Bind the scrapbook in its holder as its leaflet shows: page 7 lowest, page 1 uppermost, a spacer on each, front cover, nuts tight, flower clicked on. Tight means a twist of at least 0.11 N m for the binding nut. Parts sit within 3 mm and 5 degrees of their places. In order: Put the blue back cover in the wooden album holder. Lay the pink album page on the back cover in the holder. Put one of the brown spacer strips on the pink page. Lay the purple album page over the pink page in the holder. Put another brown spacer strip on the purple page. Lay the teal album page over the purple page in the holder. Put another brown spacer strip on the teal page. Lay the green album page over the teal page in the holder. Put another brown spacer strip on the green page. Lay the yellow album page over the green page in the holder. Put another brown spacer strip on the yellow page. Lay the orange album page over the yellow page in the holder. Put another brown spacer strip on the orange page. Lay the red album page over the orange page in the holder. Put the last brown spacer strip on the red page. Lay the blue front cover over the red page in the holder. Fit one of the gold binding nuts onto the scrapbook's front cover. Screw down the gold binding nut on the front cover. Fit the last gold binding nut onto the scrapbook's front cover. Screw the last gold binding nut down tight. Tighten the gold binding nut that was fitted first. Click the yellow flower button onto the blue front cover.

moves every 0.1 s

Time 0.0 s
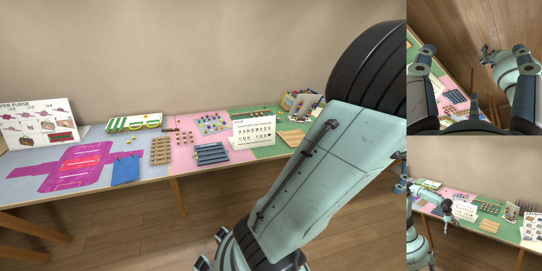C542 R633592318499600500431499427142t500418647i571541647m429541647e554510290

hold
Rt500498499i502501499m498501499
Rt500490495i509505495m491505495
Rt500481488i517510489m483510489
Rt500477483i521512484m479512484
Rt500482485i517510486m483510486
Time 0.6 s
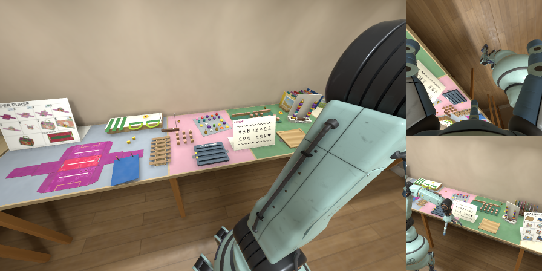C542 R633592318499600500431499427142t500396632i589551635m411551635e554510290

Rt500491491
Rt500497497
hold
Rt500501501i499499501m501499501
R497502505500497501500t500512510i488493508m512493508
R493505513499493502500
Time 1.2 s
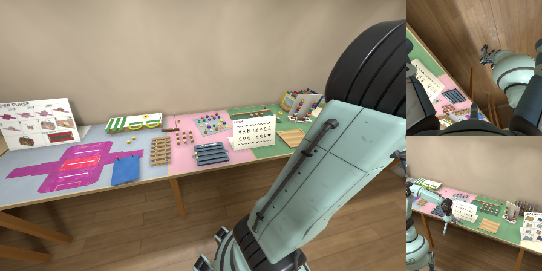C542 R632593320498600499434498425142t500398633i589551634m411551634e554510290

R485509526498486503500t500507505i490494507m510494507
R476514540497479505500t500505504i497498503m503498503
R469517546497474506500t500504502i495497503m505497503
R464519548497471507500t500515507i480489509m520489509
R460518547497471507500t500506503i491495505m509495505
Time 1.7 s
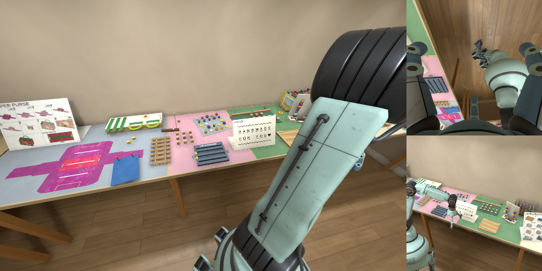C542 R616601341490599490472488405142t500411641i573542643m427542643e554513299

R457518545496471507500t500512505i483490507m517490507
R455518543497471507500t500496499i508505497m492505497
R452518540497471507500t500492496i512507494m488507494
R450517537497471507500
R449517535498471507500t500495498
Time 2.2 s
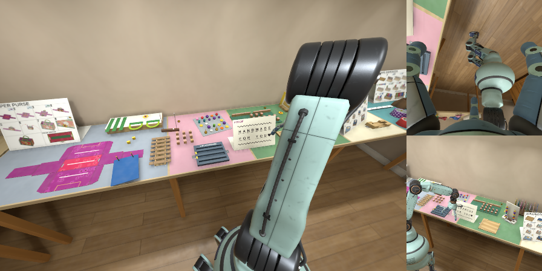C542 R591610363488596477528481406142t500406639i580546640m420546640e551517311

R447516532498471507500
R444516529498471507500
R443516526498471507500
R442515524498471507500
R440515521498471507500
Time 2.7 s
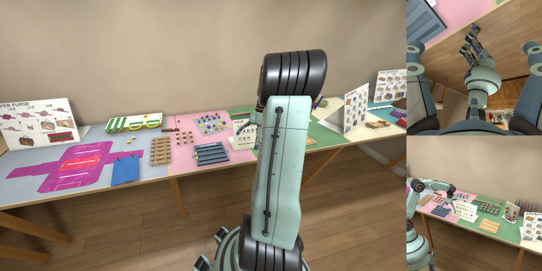C542 R561619377492594466575483436142t500405639i582547639m419547639e541523322

R440514518498472507500
R438515515498472507500
R439514513498472507500
R438514510498472507500
R437513508499472507500
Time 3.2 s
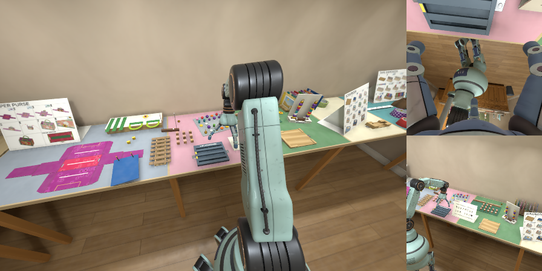C542 R528626383501592460598492484142t500405639i582547639m419547639e528529330

R436513505499472507500
R437512503499472507500
R436512501499472507500
R436511499500473507500
R438511496500474507500
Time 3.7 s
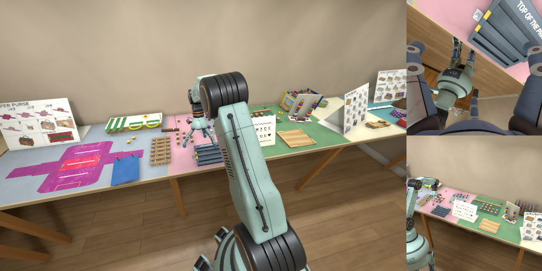C542 R494633384511592461593504536142t500405639i582547639m419547639e512537333

R437511494500473508500
R438510493501474508500
R437510491501473507500
R438509489501473507500
R439509488502475508500
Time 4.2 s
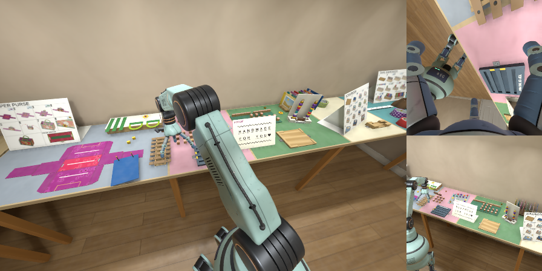C542 R460638379517594469563513577142t500405639i582547639m418547639e495545332

R438508486502475508500
R438507485502474508500
R439507485503474508500
R440506484504475509500
R439505483505476509500
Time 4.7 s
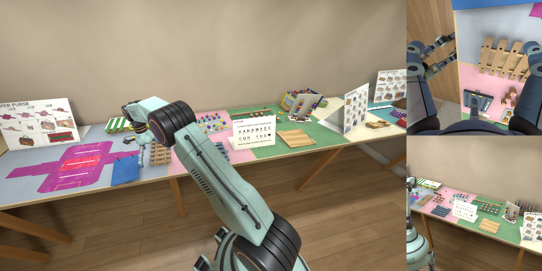C542 R427642371515597483517515597142t500405639i582547639m418547639e479553326

R440504483505476509500
R440503482505475509500
R440501482506476510500
R446504484507479509500
R457509487506483508500
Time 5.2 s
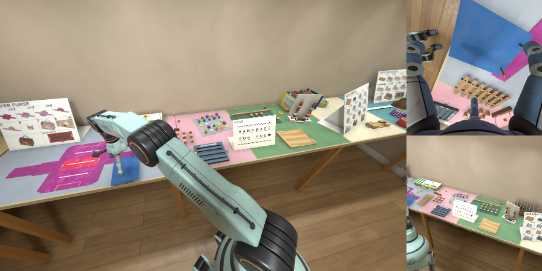C542 R396644362504600497473504596142t500405639i582547639m418547639e466564319

R471513491504488506500
R486513496502494503500
R496510499
hold
hold
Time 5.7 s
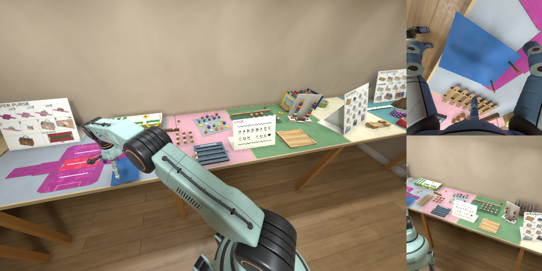C542 R390649361500600500465500594142t500405639i582547639m418547639e462568316

hold
R500501501
R500504501
R500508501
R499515502
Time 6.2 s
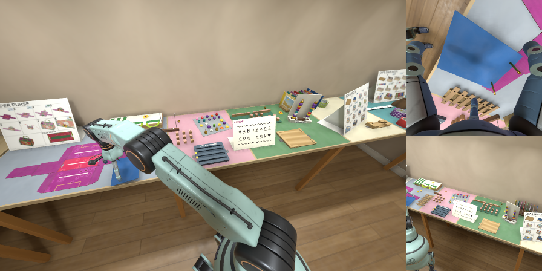C542 R390651361500600500465500594142t500405639i582547639m418547639e462569317

R499520502500499500500
R499522502
R500519502
R500516501
R500513500
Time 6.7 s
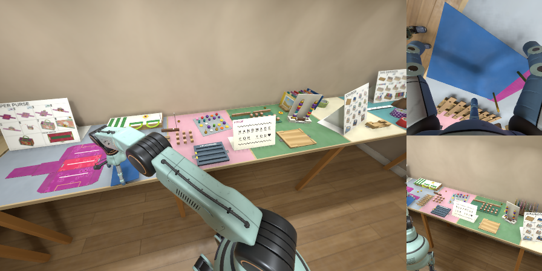C542 R390662362500600500464500593142t500405639i582547639m418547639e461575318

R500508500
R500505500
hold
R500501500
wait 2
Rt500509505i496498503m504498503
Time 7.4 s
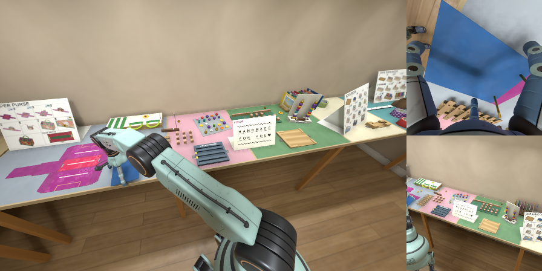C542 R390663362500600500464500593142t500405639i582547639m418547639e461576318

Rt500515508i491495507m509495507
Ri491495507m509495507
Rt500502501i490494505m509494505
Rt500495498i498499501m502499501
Rt500499499i495497502m506497502
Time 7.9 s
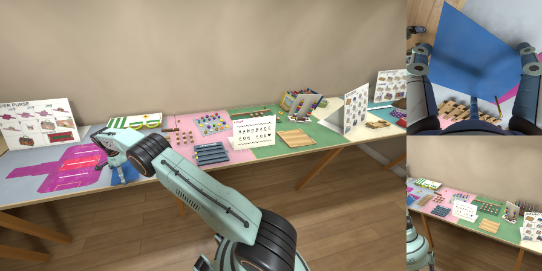C542 R390663362500600500464500593142t500413644i576543644m424543644e461576318

Ri494498502
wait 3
R500497500
R500492500
R501485500500499500500
R503480499500497500500
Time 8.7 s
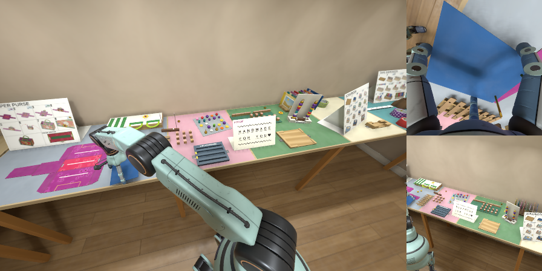C542 R390660362500600500464500593142t500414644i575542644m424542644e461574318

R508478498500491500500
R514479496500485499500
R520479495499481498500
R524479494499478498500
R527479494499476498500
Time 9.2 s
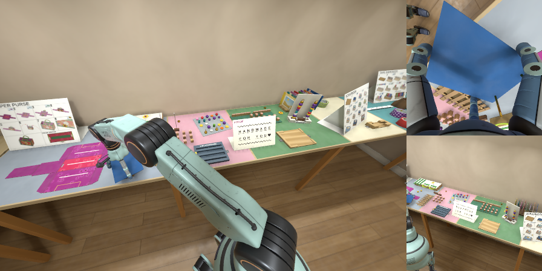C542 R398649360502600499439501579142t500414644i575542644m424542644e467559316

R529478493499475498500
R531478492499476498500
R532478491499476498500
R534477491499476498500
R535477490499476498500
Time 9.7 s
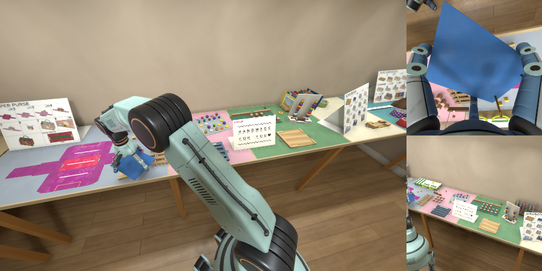C542 R415637355504600499410504544142t500414644i575542644m424542644e479540311

R537477489500476498500
R538478488500476498500
R539478487499477499500
R540478486499477499500
R542478485500476499500
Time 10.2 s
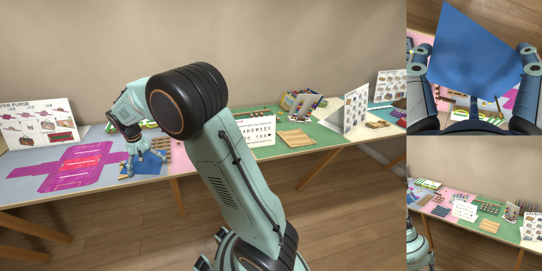C542 R436625348505600501400505499142t500414644i575542644m424542644e495523302

R542480484500476499500
R543481482500476499500
R544481481500476499500
R545482480500476499500i495498503
R544484479501477499500
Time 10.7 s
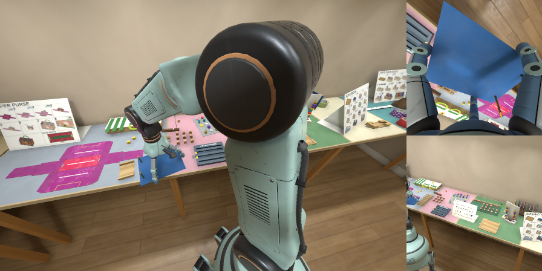C542 R460615339504600504411505455142t500414644i575542644m424542644e516511288

R543487478501477499500
R540489479501478499500
R530492484501484499500
R519495489501490499500
R509498495500495499500
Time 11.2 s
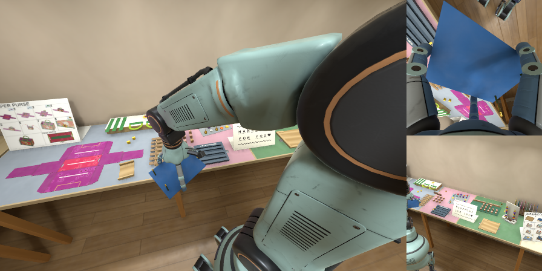C542 R478610329502600507431507428142t500414644i576542644m425542644e533507273

hold
hold
Ri495499502
hold
B500499499
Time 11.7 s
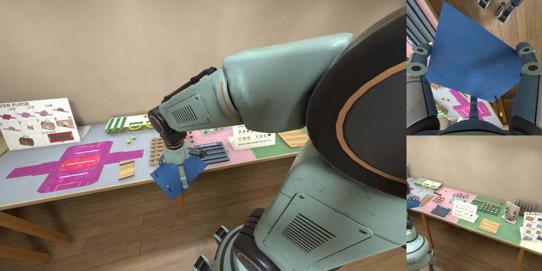C542 R479610329503600507432507427142t500414644i576542644m425542644e534506273

B500497499
B500495498
B500493497
Rt500502501 B500491495
B500489494
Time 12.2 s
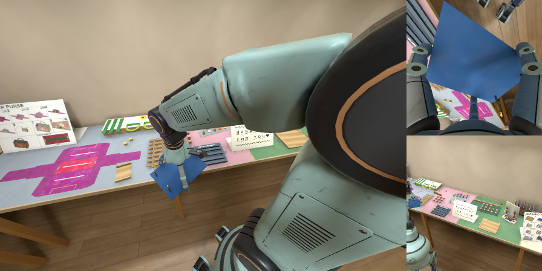C542 R479610329503600507432507427142t500414644i576542644m425542644e533506272

B500487493
Rt500501500 B500485493
B499484492
Rm506499503 B499482491
B499480490
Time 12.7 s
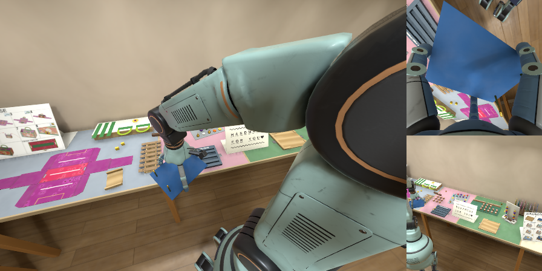C542 R479610329503600507432507427142t500414644i576542644m424542644e533506272

B500478489
B500476488
B500474487
B499473486
Ri495500502 B499472486
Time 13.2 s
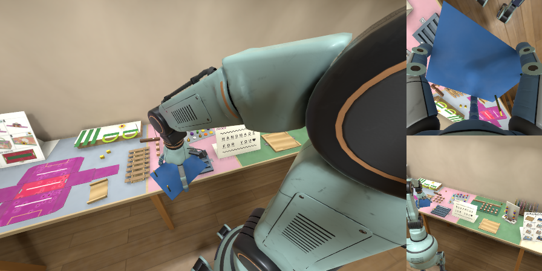C542 R479610329503600507432507427142t500415644i576542644m425543644e532506271

B499470485
B499469484
B499467483
Ri494499502 B499466483
Rm505499502 B499465483
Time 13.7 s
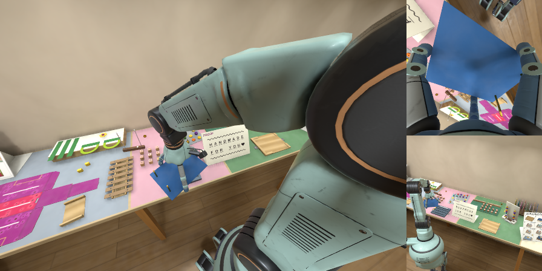C542 R479610329503600507432507427142t500415644i576543644m425543644e532506271

B499464482
Ri495499502 B499464482
B499463481
B499462481
Rt500502501 B499461481
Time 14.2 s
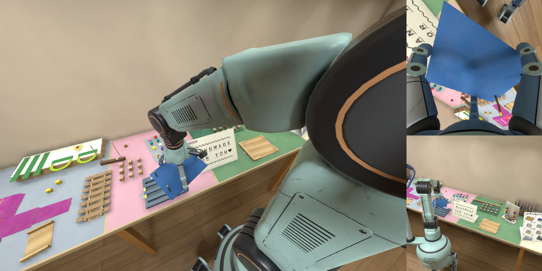C542 R479610329503600507432507427142t500415644i576543644m425543644e532506271

B499461480
B499460480
B499460480
B499459479
B499459479
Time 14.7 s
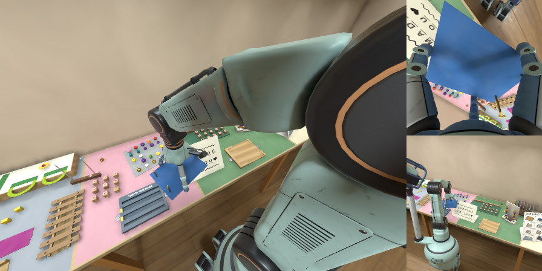C542 R479610329502600507432507427142t500415644i576543644m425543644e533507273

B499459480
B499459480
B499459479
B499460480
Ri494499502 B499460480
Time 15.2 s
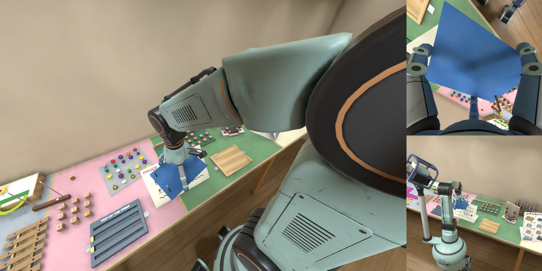C542 R479610329502600507432507427142t500415644i576543644m425543644e532506271

B498460480
B498461480
B499462481
B499462481
B499463481
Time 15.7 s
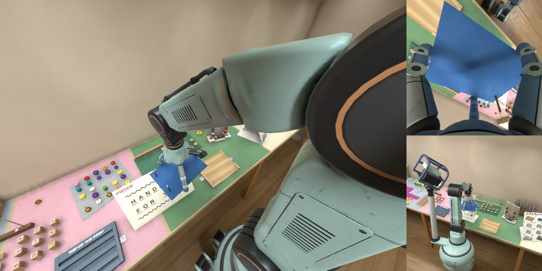C542 R479610329503600507432507427142t500415644i575543644m425543644e532507271

B499464482
B499465482
B499466483
B499467484
B500468484
